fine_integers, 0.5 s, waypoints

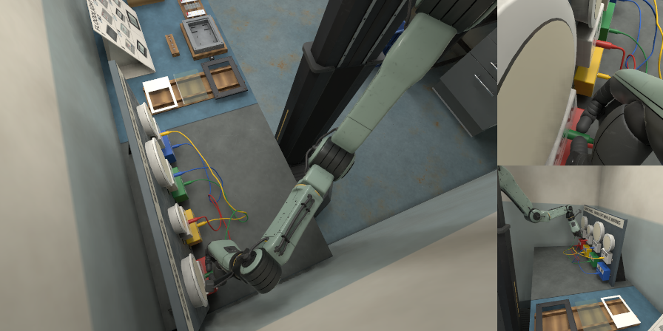R 439 -571 149, 42 -41 -81, -90 -8 -42, 0, tips 22 41 129, 25 66 132, 8 54 76, -13 52 67. Base. Camera 431 -509 946, -35 15 -92, 24 97 7
43925,-57069,14874,-20928,21225,-9645,40,2225,4074,12932,2463,6623,13164,831,5426,7570,-1330,5160,6694,0,0,0

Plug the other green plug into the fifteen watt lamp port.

43908,-56845,14886,-20931,21435,-10159,1383,2156,3091,12825,2263,7952,13047,831,5326,8170,-1330,4960,7294,-4,0,5
